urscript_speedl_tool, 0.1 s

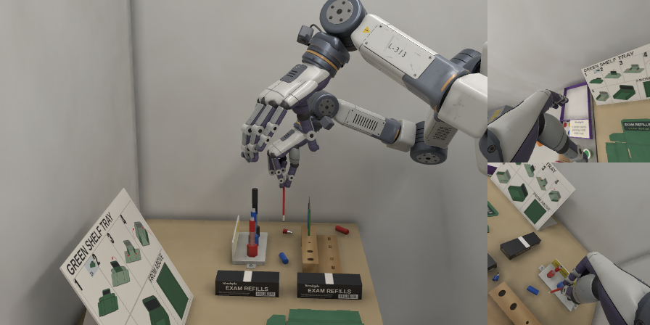R 102 512 1629, 1 100 -1, -98 1 -19, 0, tips 15 38 125, 16 52 126, 6 44 70, -10 41 62, -21 39 56. L 60 267 1032, 0 100 0, 92 0 40, 96, tips 15 12 123, 21 -106 124, 4 -106 125, -13 -107 122, -28 -104 102. Base. Camera 718, 0 27 96, 100 0 0

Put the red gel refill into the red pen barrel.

speedl(in_tool([0.008, 0.169, -0.051, 0.04, 0.02, 0.00]), a=5) # right
rq_move(254) # right
set_thumb([0.000, 0.000, 0.000]) # right
set_index([0.000, 0.000, 0.000]) # right
set_middle([0.000, 0.000, 0.000]) # right
set_ring([0.000, 0.000, 0.000]) # right
set_little([0.000, 0.000, 0.000]) # right
speedl(in_tool([0.000, 0.000, 0.000, 0.00, 0.00, 0.00]), a=5) # left
rq_move(0) # left
set_thumb([0.000, 0.000, 0.000]) # left
set_index([0.000, 0.000, 0.000]) # left
set_middle([0.000, 0.000, 0.000]) # left
set_ring([0.000, 0.000, 0.000]) # left
set_little([0.000, 0.000, 0.000]) # left
set_base([0.000, 0.000, 0.00])
